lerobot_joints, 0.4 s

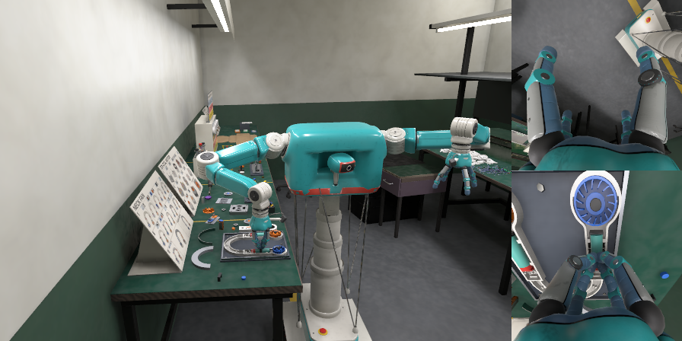R joints 43 76 -54 119 -103 81 -83, 374 -358 847, 0 0 -100, 70 -71 0, 0, tips 0 -6 124, 7 0 125, 0 7 124, -7 0 125. L joints 65 81 -39 114 -78 107 -40, 393 360 1071, 0 0 -100, 0 -100 0, 126, tips 0 73 123, 73 0 123, 0 -73 123, -73 0 123. Torso joints 436. Base. Camera 1563 -414 1516, -95 3 -30, 4 100 -2
{"right_j1.pos": 42.8, "right_j2.pos": 76.1, "right_j3.pos": -54.0, "right_j4.pos": 118.8, "right_j5.pos": -103.3, "right_j6.pos": 80.7, "right_j7.pos": -83.3, "right_grip.pos": 0, "right_thumb_x.pos": 0.0, "right_thumb_y.pos": -6.4, "right_thumb_z.pos": 124.3, "right_index_x.pos": 6.7, "right_index_y.pos": 0.0, "right_index_z.pos": 124.8, "right_middle_x.pos": 0.0, "right_middle_y.pos": 7.4, "right_middle_z.pos": 123.9, "right_ring_x.pos": -6.8, "right_ring_y.pos": 0.0, "right_ring_z.pos": 124.8, "left_j1.pos": 64.9, "left_j2.pos": 80.7, "left_j3.pos": -38.8, "left_j4.pos": 113.5, "left_j5.pos": -77.7, "left_j6.pos": 106.6, "left_j7.pos": -39.8, "left_grip.pos": 100, "left_thumb_x.pos": 0.0, "left_thumb_y.pos": 72.7, "left_thumb_z.pos": 123.1, "left_index_x.pos": 72.8, "left_index_y.pos": 0.0, "left_index_z.pos": 123.1, "left_middle_x.pos": 0.0, "left_middle_y.pos": -72.8, "left_middle_z.pos": 123.1, "left_ring_x.pos": -72.8, "left_ring_y.pos": 0.0, "left_ring_z.pos": 123.1, "t1.pos": 436.4, "forward.pos": 0.0, "left.pos": 0.0, "turn_left.pos": 0.0}

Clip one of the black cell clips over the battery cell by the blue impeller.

{"right_j1.pos": 41.7, "right_j2.pos": 74.9, "right_j3.pos": -55.0, "right_j4.pos": 117.1, "right_j5.pos": -104.9, "right_j6.pos": 79.3, "right_j7.pos": -84.1, "right_grip.pos": 0, "right_thumb_x.pos": 0.0, "right_thumb_y.pos": -1.5, "right_thumb_z.pos": 121.3, "right_index_x.pos": -0.3, "right_index_y.pos": 0.0, "right_index_z.pos": 120.8, "right_middle_x.pos": 0.0, "right_middle_y.pos": 1.6, "right_middle_z.pos": 120.3, "right_ring_x.pos": 1.2, "right_ring_y.pos": 0.0, "right_ring_z.pos": 120.8, "left_j1.pos": 65.3, "left_j2.pos": 80.1, "left_j3.pos": -39.0, "left_j4.pos": 113.1, "left_j5.pos": -77.9, "left_j6.pos": 106.9, "left_j7.pos": -39.7, "left_grip.pos": 100, "left_thumb_x.pos": 0.0, "left_thumb_y.pos": 72.7, "left_thumb_z.pos": 123.1, "left_index_x.pos": 72.8, "left_index_y.pos": 0.0, "left_index_z.pos": 123.1, "left_middle_x.pos": 0.0, "left_middle_y.pos": -72.8, "left_middle_z.pos": 123.1, "left_ring_x.pos": -72.8, "left_ring_y.pos": 0.0, "left_ring_z.pos": 123.1, "t1.pos": 436.0, "forward.pos": 0.0, "left.pos": 0.0, "turn_left.pos": 0.0}
